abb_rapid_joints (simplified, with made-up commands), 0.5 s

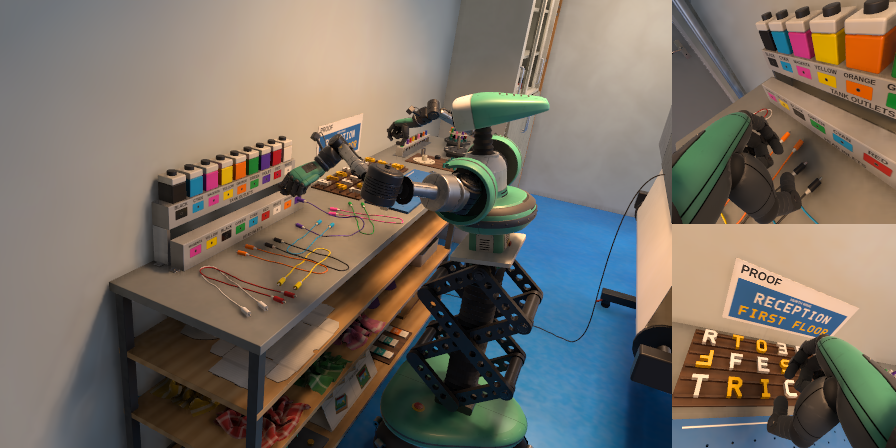R joints 48 84 -12 127 64 -83 65, 491 -339 227, 24 11 -96, 89 -42 17, 12, tips 17 28 107, 17 66 108, 6 43 75, -10 41 66, -22 39 60. L joints 123 63 -106 113 55 -95 120, 563 328 165, 33 -2 -94, -36 -93 -11, 13, tips 17 -27 106, 17 -67 108, 6 -43 74, -10 -40 66, -21 -39 60. Torso joints 205. Base. Camera -266 1698 756, 40 -83 -39, -88 -47 9
T_ROB_R: MoveAbsJ [47.8,83.8,-12.2,127.2,64.2,-82.8,64.9], v10, fine, tool0;
T_ROB_R: g_MoveTo 12.1;
T_ROB_R: Set_thumb [17.1,27.6,106.6];
T_ROB_R: Set_index [17.3,66.2,107.9];
T_ROB_R: Set_middle [6.0,43.2,74.7];
T_ROB_R: Set_ring [-9.7,40.5,66.2];
T_ROB_R: Set_little [-21.5,38.9,59.7];
T_ROB_L: MoveAbsJ [122.9,63.0,-105.6,112.8,55.1,-95.2,119.9], v10, fine, tool0;
T_ROB_L: g_MoveTo 13.0;
T_ROB_L: Set_thumb [17.2,-27.0,106.3];
T_ROB_L: Set_index [17.2,-66.9,107.8];
T_ROB_L: Set_middle [6.4,-43.2,73.8];
T_ROB_L: Set_ring [-9.6,-40.2,65.7];
T_ROB_L: Set_little [-21.5,-38.8,59.6];
Set_torso [205.2];
Set_base [0.0,0.0,0.0];

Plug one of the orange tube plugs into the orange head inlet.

T_ROB_R: MoveAbsJ [47.8,83.7,-12.3,127.2,64.0,-82.8,64.9], v10, fine, tool0;
T_ROB_R: Set_thumb [17.1,27.5,106.6];
T_ROB_R: Set_index [16.8,66.6,107.6];
T_ROB_R: Set_middle [6.0,43.2,74.8];
T_ROB_R: Set_ring [-9.7,40.8,66.2];
T_ROB_R: Set_little [-20.5,39.0,59.7];
T_ROB_L: MoveAbsJ [119.2,72.6,-109.5,104.1,51.6,-83.4,116.7], v300, fine, tool0;
T_ROB_L: Set_thumb [17.1,-26.3,106.7];
T_ROB_L: Set_index [17.6,-67.1,107.4];
T_ROB_L: Set_middle [6.4,-43.4,73.5];
T_ROB_L: Set_ring [-9.7,-40.2,65.6];
T_ROB_L: Set_little [-21.3,-38.7,59.6];
